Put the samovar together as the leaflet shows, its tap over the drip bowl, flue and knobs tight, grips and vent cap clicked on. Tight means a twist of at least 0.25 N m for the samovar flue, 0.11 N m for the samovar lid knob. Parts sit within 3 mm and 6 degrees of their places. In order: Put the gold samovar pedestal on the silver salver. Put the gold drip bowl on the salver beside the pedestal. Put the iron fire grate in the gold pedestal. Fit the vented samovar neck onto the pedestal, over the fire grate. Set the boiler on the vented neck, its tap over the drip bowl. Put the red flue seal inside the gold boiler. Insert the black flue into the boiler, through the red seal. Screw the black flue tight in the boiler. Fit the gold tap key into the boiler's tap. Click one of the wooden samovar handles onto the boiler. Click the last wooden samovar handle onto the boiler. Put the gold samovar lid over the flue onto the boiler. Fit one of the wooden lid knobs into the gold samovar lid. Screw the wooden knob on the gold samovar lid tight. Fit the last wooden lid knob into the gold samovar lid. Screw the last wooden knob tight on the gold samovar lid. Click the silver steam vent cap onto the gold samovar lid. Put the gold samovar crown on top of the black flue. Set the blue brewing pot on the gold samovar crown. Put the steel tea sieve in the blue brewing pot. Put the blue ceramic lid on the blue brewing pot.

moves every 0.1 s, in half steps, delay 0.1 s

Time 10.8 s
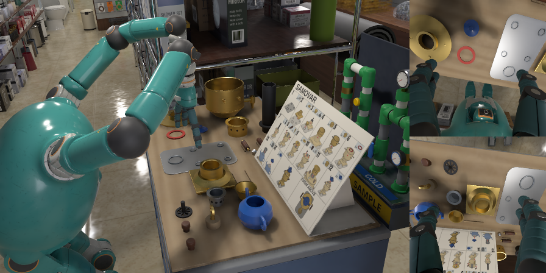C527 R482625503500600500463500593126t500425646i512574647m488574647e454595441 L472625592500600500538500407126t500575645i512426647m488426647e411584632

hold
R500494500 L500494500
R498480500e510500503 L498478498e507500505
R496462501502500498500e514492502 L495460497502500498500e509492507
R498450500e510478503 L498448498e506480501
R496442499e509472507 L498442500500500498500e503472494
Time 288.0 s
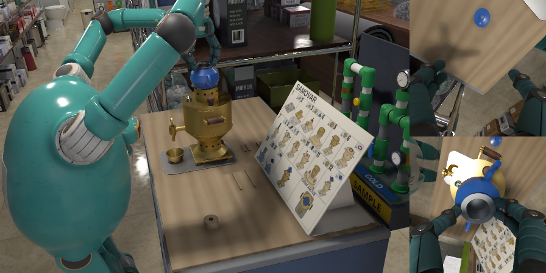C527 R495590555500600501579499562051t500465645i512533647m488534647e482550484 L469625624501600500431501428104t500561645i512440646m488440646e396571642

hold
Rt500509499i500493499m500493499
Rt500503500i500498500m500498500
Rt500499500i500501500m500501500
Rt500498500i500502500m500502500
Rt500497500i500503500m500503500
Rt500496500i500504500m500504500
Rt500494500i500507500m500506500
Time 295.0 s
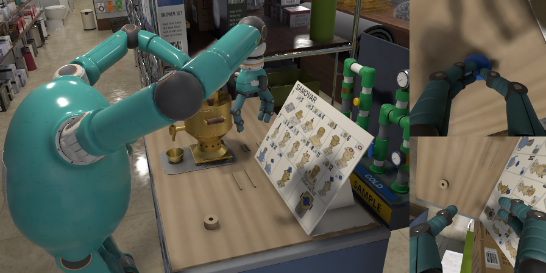C527 R526610484500600500579500562068t500457646i512542647m488542647e486565424 L486668604504600507452508413004t500511645i512490647m488491646e423584636

L501458496
L503430490
L504414483e492456487
L505402477e496450482
L505394475
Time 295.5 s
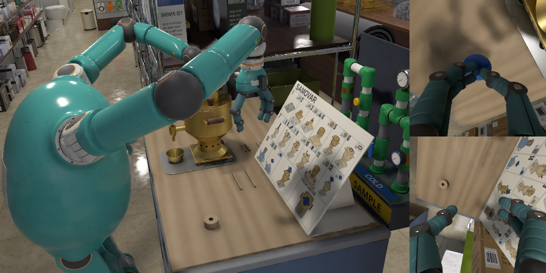C527 R526610484500600500579500562068t500457646i512542647m488542647e486565424 L486646600504600507452508413004t500511645i512490647m488491646e421575633

R500502500 L505394475
L507388475
L504392473
L504392473e503454467
L506392473e503452463
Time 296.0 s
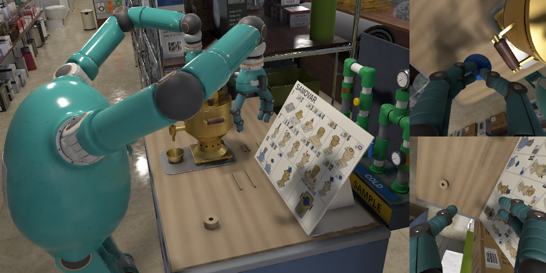C527 R526610484500600500579500562068t500457646i512542647m488542647e486566424 L487619594504600507452508413004t500511645i512490647m488491646e421563627

L506392473
L505394475
L505392475
L508398469502500500500
L508412458
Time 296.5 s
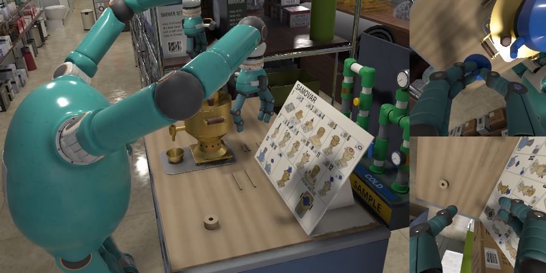C527 R526610484500600500579501562068t500457646i512542647m488542647e486565424 L489587585504600507452508413004t500511645i512490647m488491646e424553616

L510434442e520466439
L515460421
L517480409
L519496402
L516508413
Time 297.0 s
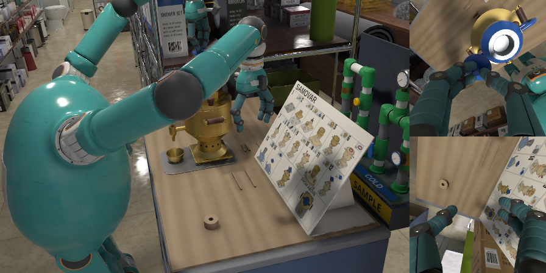C527 R526610484500600500579501562068t500457646i512542647m488542647e486565424 L493579562504600508452508413004t500511645i512490647m488491646e431547598

L513518432
L506516459
L502508484
hold
L500502502
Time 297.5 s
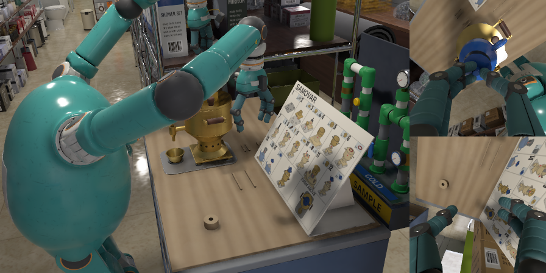C527 R526610484500600500579500562068t500457646i512542647m488542647e486565424 L494582554504600507452508413004t500511645i512490647m488491646e435548592

hold
L500504502498500498500
L500508502
L501512504
L500512502
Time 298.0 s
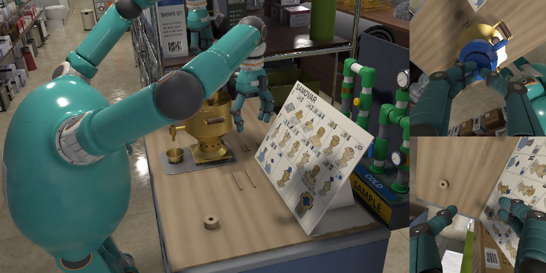C527 R526610484500600500579500562068t500457646i512542647m488542647e486565424 L494584555505600506452508413004t500511645i512490647m488491646e435548594

L500512500
L500512500
L500510500
hold
hold
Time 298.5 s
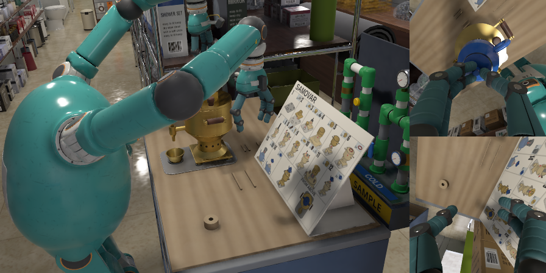C527 R526610484500600500579500562068t500457646i512542647m488542647e486565424 L494586555505600506452508413004t500511645i512490647m488491646e435549595

Lt500497499i500502499m500502499
L500500500t500501500i500501500m500501500
Lt500502500i500498500m500498500
Lt500503500i500497500m500497500
Lt500503500i500496500m500496500
L500498500t500506500i500493500m500492500
L500486500e495492493
L500472500e492488487
L500466498m500498500
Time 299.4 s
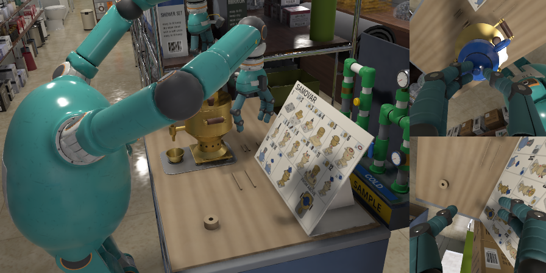C527 R526610484500600500579500562068t500457646i512542647m488542647e486565424 L494584555505600506452508413019t500518645i512483647m488483646e434548593

L502468500
L502480500
L500494500
hold
hold
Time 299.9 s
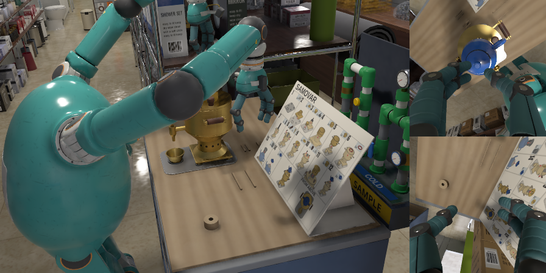C527 R526610484500600500579500562068t500457646i512542647m488542647e486565424 L494579555505600506452508413020t500519645i512482647m488482646e434547591

L484500543t500504500i500496500m500496500
L470500585498500500500t500513500i500487500m500487500
L462504604496500501500t500519500i500481500m500481500
L462512600496500503500e451510580
L465524594e452514573
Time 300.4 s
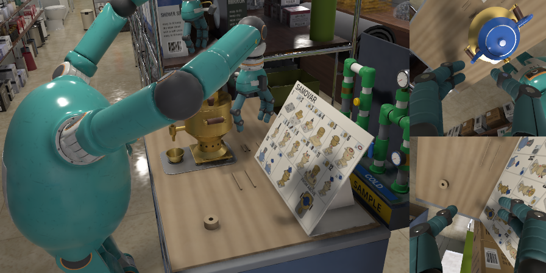C527 R526610484500600500579500562068t500457646i512542647m488542647e486565424 L487580575504600504452506413053t500536646i512466647m488466647e425548609

L466536588498500502500e451522571
L468548585496500503500
L468552585
L468558587498500502500
L468558585498500502500
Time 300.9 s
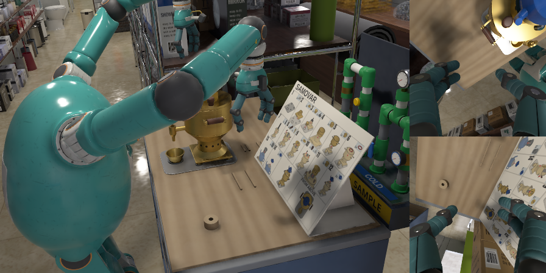C527 R526610484500600500579500562068t500457646i512542647m488542647e486566424 L477595601503600502451503413059t500539645i512462647m488463646e412557628

L469556583498500502500e452532545
L469556583498500502500e449530539
L468556585498500502500e451534537
L469554581498500502500e456534532
L483532549
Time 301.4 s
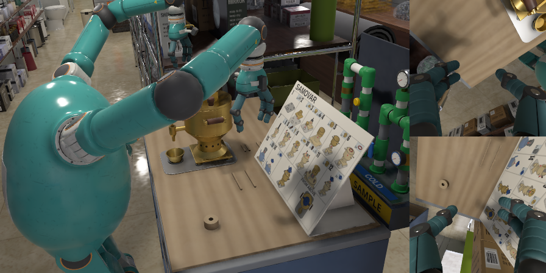C527 R526610484500600500579501562068t500457646i512542647m488542647e486566424 L470609622501600500451500413059t500539645i512462647m488462646e398566639

L494510515
hold
hold
hold
hold
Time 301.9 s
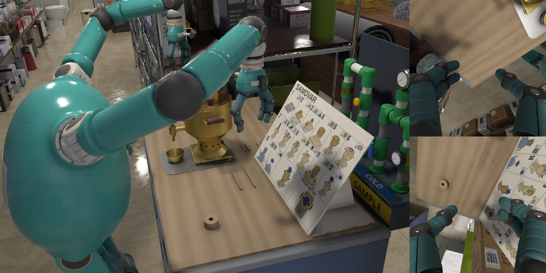C527 R526610484500600500579500562068t500457646i512542647m488542647e486566424 L469610624501600500451501413059t500539645i512462647m488462646e397567640

hold
hold
hold
hold
hold
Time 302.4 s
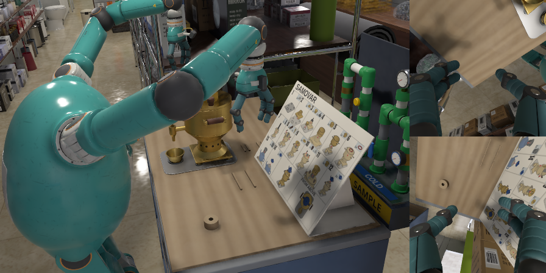C527 R526610484500600500579500562068t500457646i512542647m488542647e486566424 L469610624501600500451501413059t500539645i512462647m488462646e397567640

hold
hold
hold
hold
hold
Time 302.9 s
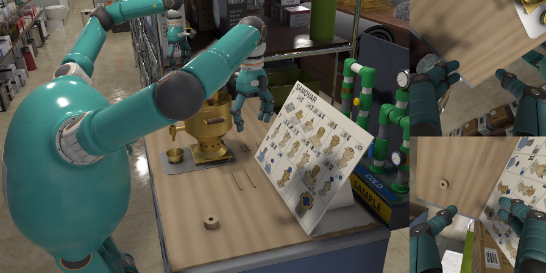C527 R526610484500600500579500562068t500457646i512542647m488542647e486566424 L469610624501600500451501413059t500539645i512462647m488462646e397567640

done
